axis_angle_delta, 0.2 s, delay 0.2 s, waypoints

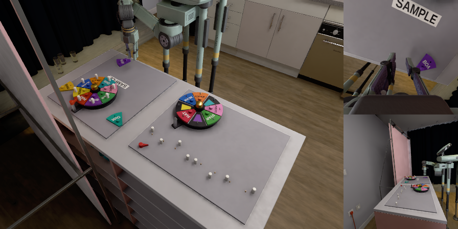R 457 -98 119, 0 0 -100, 34 -94 0, 25. Base. Camera 1250 801 855, -54 -43 -72, -61 79 -1

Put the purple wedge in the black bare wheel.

position: -2.1 -5.6 -1.9; rotation: 0.00 0.00 -1.00 26.2; gripper: 3.0
base: 0.0 0.0 0.0
